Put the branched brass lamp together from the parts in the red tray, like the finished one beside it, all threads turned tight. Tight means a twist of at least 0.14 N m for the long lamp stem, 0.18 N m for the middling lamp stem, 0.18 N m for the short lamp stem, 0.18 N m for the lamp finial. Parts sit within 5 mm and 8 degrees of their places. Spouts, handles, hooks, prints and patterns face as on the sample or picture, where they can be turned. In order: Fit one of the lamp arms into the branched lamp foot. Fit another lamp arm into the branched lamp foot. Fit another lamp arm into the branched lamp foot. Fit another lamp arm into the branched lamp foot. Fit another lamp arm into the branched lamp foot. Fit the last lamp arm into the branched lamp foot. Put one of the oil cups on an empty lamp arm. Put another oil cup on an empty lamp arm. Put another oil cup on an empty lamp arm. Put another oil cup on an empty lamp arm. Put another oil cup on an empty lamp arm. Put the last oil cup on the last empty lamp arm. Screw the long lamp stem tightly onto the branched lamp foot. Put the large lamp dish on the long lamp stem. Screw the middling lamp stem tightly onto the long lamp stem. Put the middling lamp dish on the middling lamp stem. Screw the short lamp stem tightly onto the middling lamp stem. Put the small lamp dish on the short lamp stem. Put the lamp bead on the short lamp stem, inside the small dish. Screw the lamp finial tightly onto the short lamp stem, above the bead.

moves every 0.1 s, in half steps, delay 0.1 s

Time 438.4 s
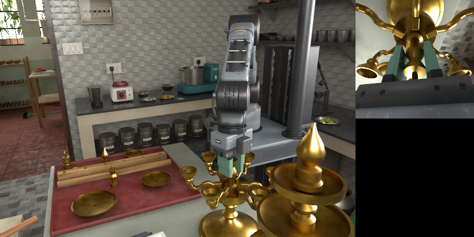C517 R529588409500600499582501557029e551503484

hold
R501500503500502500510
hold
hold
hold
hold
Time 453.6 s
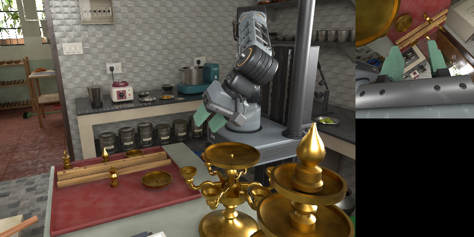C517 R510560425444579524420455461042e556496492

R397518567516450463500
R397520567513448464500
R398522565512446466500
R398528565510444467500
R400532566507444468500
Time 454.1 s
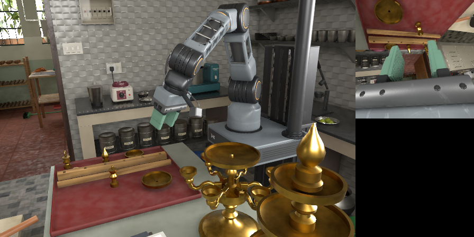C517 R482566442465592515440490421042e544494501

R401536564506444472500
R402544560503444473500
R407554560500446474500
R412564558497448477500
R421578553495452481500
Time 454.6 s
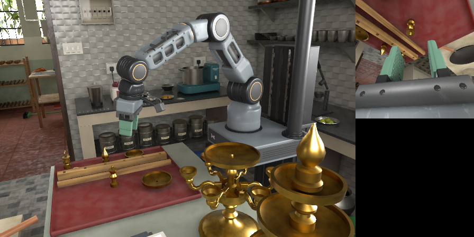C517 R452579460488599505491504400042e521505504

R431590544496458483500
R452598531497470488500
R471598518496482494500
R488576508499490497500
R497550501
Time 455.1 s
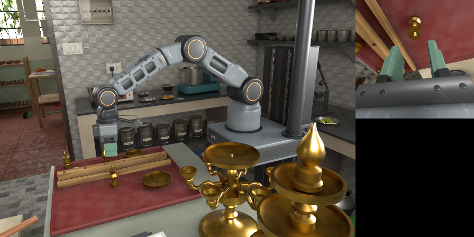C517 R438601469499600500520500402042e507519504

R501524498
hold
hold
hold
R500500500
R500512500
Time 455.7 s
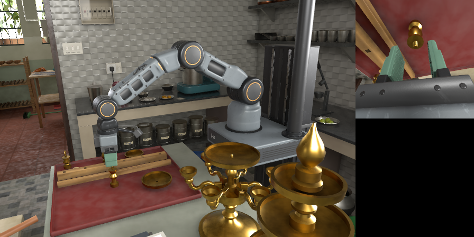C517 R437608469500600500521500402042e505522503

R503534499
R503552499497502501500
R501560498
R500556500500500500500
R500540500
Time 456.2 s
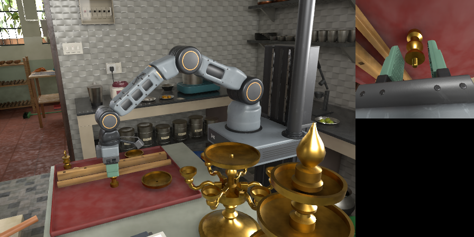C517 R437619469500600499520499402042e503526502

R500522500
hold
R500502500
R500500500500500500460
R500500500500500500460
R500500500500500500460
hold
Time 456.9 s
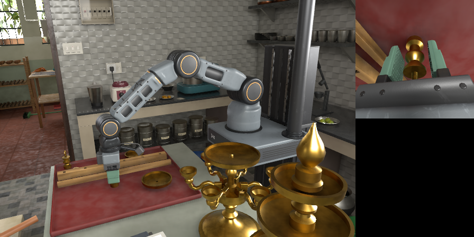C517 R437624469499600499521500402042e502530502

hold
R500500500500500500465
hold
hold
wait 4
R500480500
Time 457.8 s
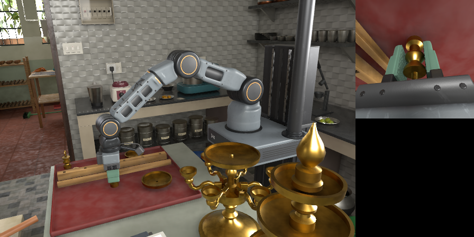C517 R437624469499600499521500402029e502530502

R502456501
R509428499500498500500
R522410501500496500500
R550406504500492500500
R577416507500486500500
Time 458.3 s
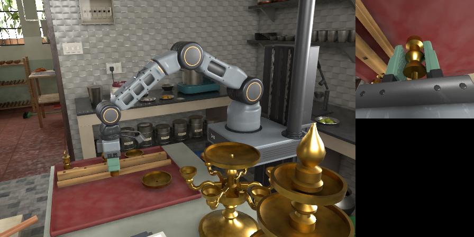C517 R440610469499600499522500402029e506521503

R597432498501482498500
R603446483501480498500
R605450469501480498500
R602448459501480498500
R599448451501480498500
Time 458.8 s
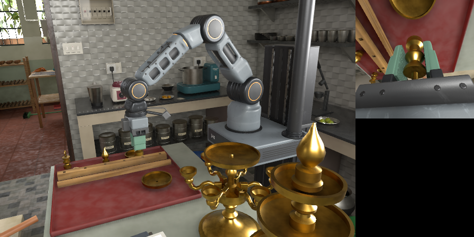C517 R465592467499600499537500407029e526500507

R596450448500480500500
R594448443500480500500
R593446440501478498500
R591448439501478498500
R590448437498480499500
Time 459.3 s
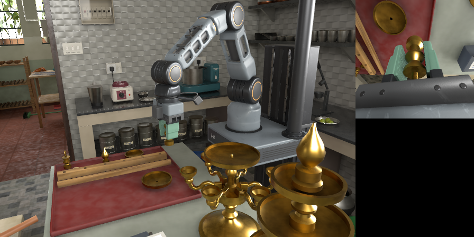C517 R491578453499600500555500416029e543491509

R589448434498480499500
R586448431501480498500
R584448427501480498500
R580450421500480500500
R568452412500478500500
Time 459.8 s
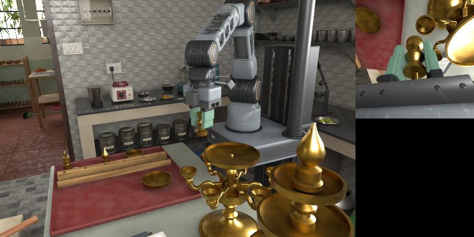C517 R518563434500600500571500429029e554490506

R556460404501480498500
R541486409499482497500
R529512423498486499500
R514528456
R504532485500498500500
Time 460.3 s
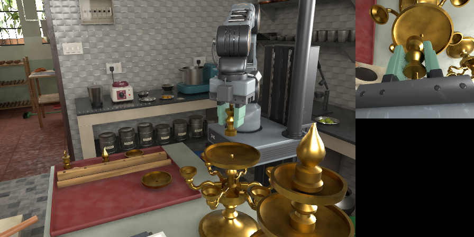C517 R530558413500600500581500441029e554496493

R498520499
hold
R500500500
hold
R500500500
R495508496498500499500
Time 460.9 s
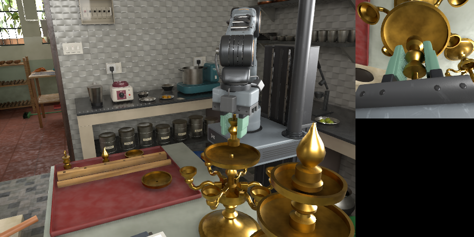C517 R531562411500600500581500442029e554497491

R493516491
R493520491
R494516493
R497508497
R500502500
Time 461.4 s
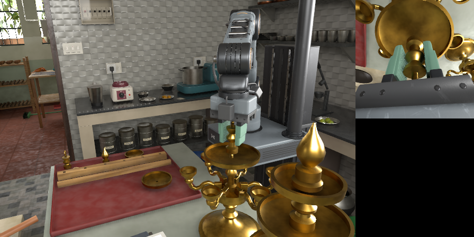C517 R529567409501600500581499442029e553499488

hold
hold
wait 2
R500500500
R498502499497500501500
R497506501
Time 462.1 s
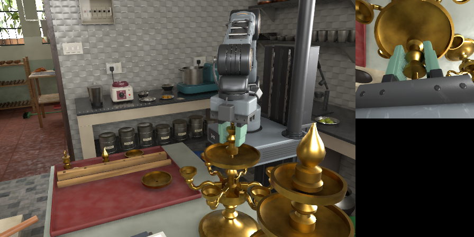C517 R530567409500600499581499442029e552499488

R499506502
R500508500
R500508500
R500506500
R500498500
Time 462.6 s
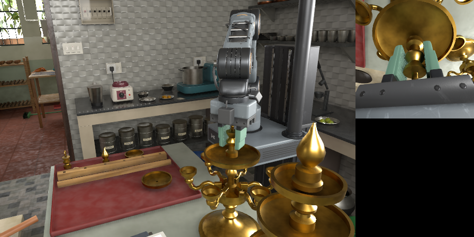C517 R529569409500600499581499442029e552499488

hold
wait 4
R500498500501548498500
R500498500501596498500
R500498500499616497500
R500498500499616497500
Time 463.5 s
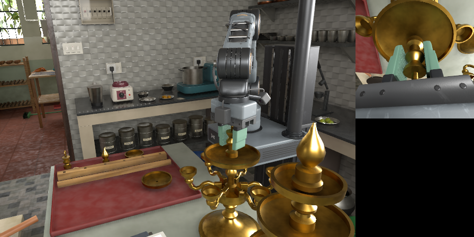C517 R529569409500600499556499417029e552499488

R500498500499616497500
R498498499498618499500
R497498501498618499500
R499498502498616499500
R499498502501616498500
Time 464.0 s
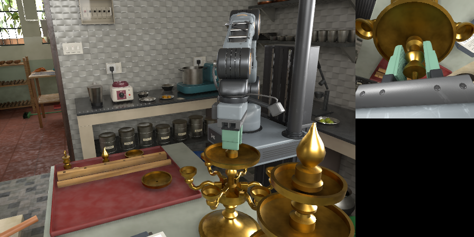C517 R529569409501600499452499412029e552499488

R499498502501618498500
R499498502501618498500
R499498502499616497500
R499498502499616497500
R499498502499618497500
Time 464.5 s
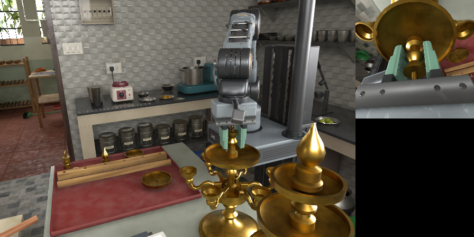C517 R529569409500600498400500503029e552499488

R501498503499618497500
R502498501500618496500
R502498501500618496500
R500498500499618497500
R500498500498616499500
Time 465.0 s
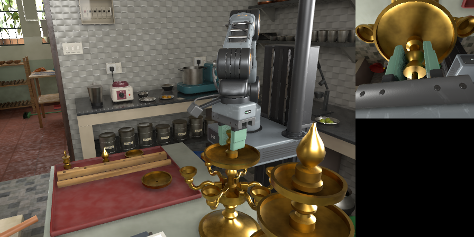C517 R529569409500600499458501591029e552499488

R500498500498616499500
R500498500498618499500
R500498500498618499500
R500498500498616499500
R500498500498616499500
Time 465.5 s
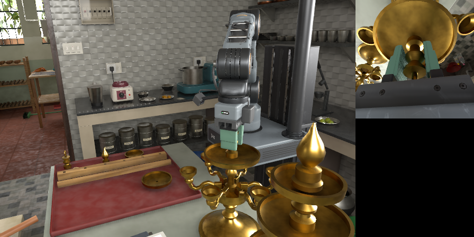C517 R529569409500600499562500579029e552499488

R500498500498618499500
R500500500500610500510
R500500500501570498509
R500500500501518498500
R500500500500456500500
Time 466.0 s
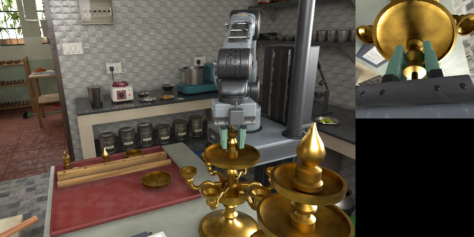C517 R529569409500600499600500496029e552499488

R500500500500406500500
R500500500500384500500
R500500500499382502500
R499500502499382502500
R499500502500380500500
